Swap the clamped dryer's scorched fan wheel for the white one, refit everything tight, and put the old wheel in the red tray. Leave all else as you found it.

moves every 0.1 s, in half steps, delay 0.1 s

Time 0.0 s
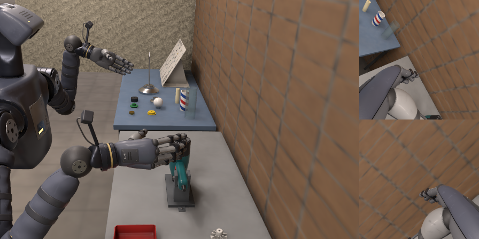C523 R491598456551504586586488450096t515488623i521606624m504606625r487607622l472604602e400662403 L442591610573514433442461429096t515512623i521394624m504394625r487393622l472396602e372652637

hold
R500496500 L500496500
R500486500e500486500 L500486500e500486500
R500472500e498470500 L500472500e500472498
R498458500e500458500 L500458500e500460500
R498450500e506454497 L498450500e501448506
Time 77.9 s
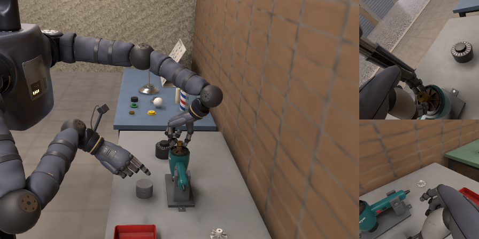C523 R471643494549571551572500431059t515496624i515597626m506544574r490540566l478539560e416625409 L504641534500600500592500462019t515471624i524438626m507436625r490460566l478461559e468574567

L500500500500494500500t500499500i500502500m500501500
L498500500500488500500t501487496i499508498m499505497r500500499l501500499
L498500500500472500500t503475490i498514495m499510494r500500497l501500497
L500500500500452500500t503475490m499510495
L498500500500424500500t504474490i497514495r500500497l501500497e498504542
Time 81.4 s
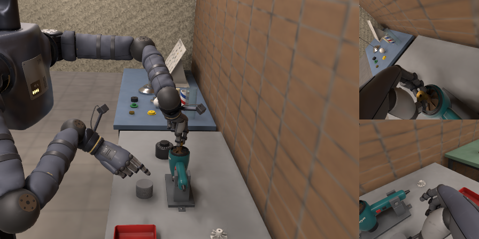C523 R471643494549571551572500431059t515496624i515597626m506544574r490540566l478539560e415625409 L504641534500600500491500400011t516467623i525440625m506441624r490457556l478458551e467569574

L500498500500438500500t504475490m499508497e502510472
L500496500500468500500
L500494502500490500500e501490494
L500494500t505476490
hold
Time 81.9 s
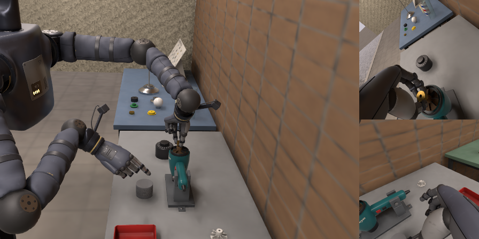C523 R471643494549571551572500431059t515496624i515597626m506544574r490540566l478539560e415625409 L504641534500600500529500404011t515467623i525441625m506441624r490457556l478458551e468569570

Lt504477491i495515494m500507497
L500494500
Lt503485495i497510496m500504498
Lt500496499i501503499m500501499
L498494500500504500500t500501500i501500500m500499500
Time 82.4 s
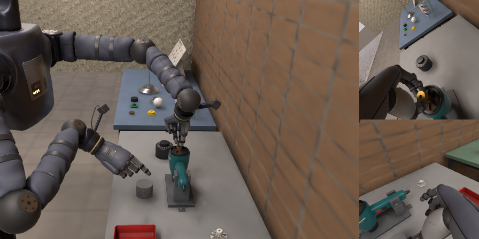C523 R471644494549571551572500431059t515496624i515597626m506544574r490540566l478539560e415625409 L504641534500600500529500404012t516468624i523439625m505441624r490457556l478458551e468569570

L500496500500510500500t500502500i502499500m500498500
L500500500500520500500t500503500i501498500m500497500
L500502500500542500500t500505500i501495500m500495500r500500501l500500501
L500502502500564500500i499495499m501493500r500502503l500501504
L500502502500588500500i499496500m501493501r500503504l500501503e495466541
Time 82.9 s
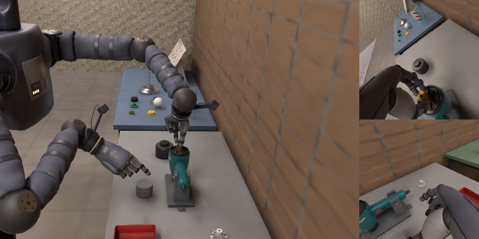C523 R471643494549571551572500431059t515496624i515597626m506544574r490540566l478539560e415625409 L505640534500600500506500400022t516473624i526435625m505436624r490457557l478458551e467567574

L498502500500604500500t499501500i499498500m501497501r500503504l501502505
L498500500500612500500r500501506l500500503e487462565
L498500500500612500500i499500500l500500503
L500500502500612500500e477468580
L500502500500612500500r500500502l501500501
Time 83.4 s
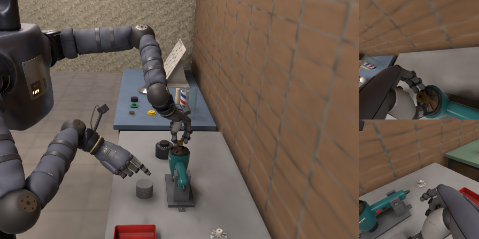C523 R471643494549571551572500431059t515496624i515597626m506544574r490540566l478539560e415625409 L504641534500600500421500439028t515474624i524432625m507432625r490460564l478460557e464557591

L500500500500612500500l501500501e465482587
L498500500498612500500
L500500502498608500500l500501501e464486567
L500502502500598500500
L502500502500574500500
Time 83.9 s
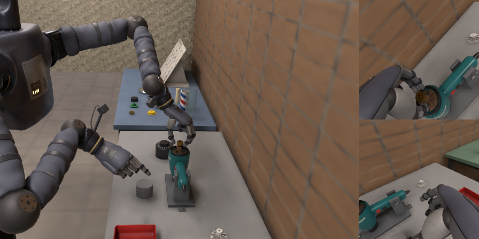C523 R471643494549571551572500431059t515496624i515597626m506544574r490540566l478539560e415625409 L504641534500600501407500536028t515474624i524432625m507432625r490460566l478461559e455553609

L504498500498550500500e492472501
L504500500498538500500
L500500500500534502500
L500500500500534502500e502472480
L502498500500534500500
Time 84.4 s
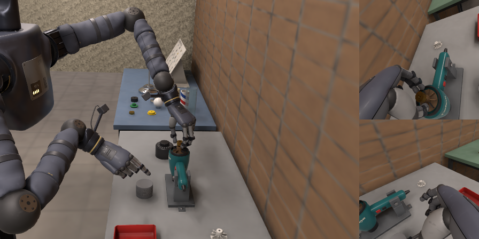C523 R471643494549571551572500431059t515496624i515597626m506544574r490540566l478539560e415625409 L504641534499600500431499572028t515474624i524432625m507432625r490460566l478461559e454545606

L502500500500538498500e497544530
L500500500500542500500e492584551
L500502504500546500500
L500500504500548500500e494590529
L500500500500550500500
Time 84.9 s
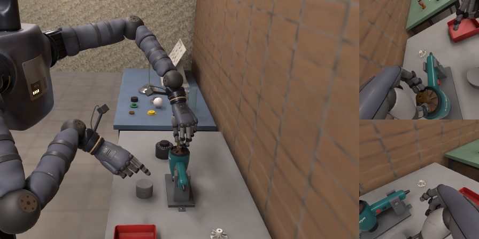C523 R471643494549571551572500431059t515496624i515597626m506544574r490540566l478539560e415625409 L505641534500600500462500592028t515474624i524432625m507432625r490460566l478461559e453563615

L498502500500556500500
L500500498498562498500
L500498498498546500500
L500500498500522500500
hold
